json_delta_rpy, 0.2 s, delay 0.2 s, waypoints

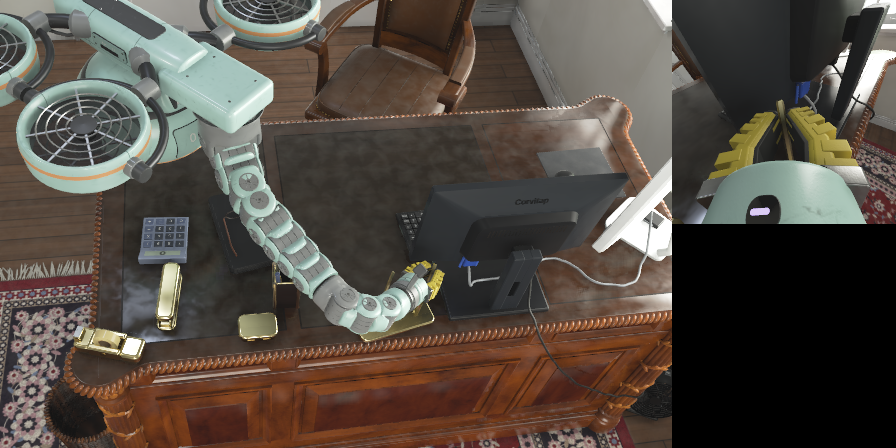R 738 109 151, 9 97 -24, 99 -8 6, 4. Camera 1015 -814 1503, -31 53 -79, 80 59 8

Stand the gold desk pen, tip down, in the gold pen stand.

{"arm": {"position": {"x": 0.1, "y": -0.4, "z": 0.0}, "rotation": {"roll": 0.6, "pitch": 0.0, "yaw": -0.1}, "grip": 0.31}}
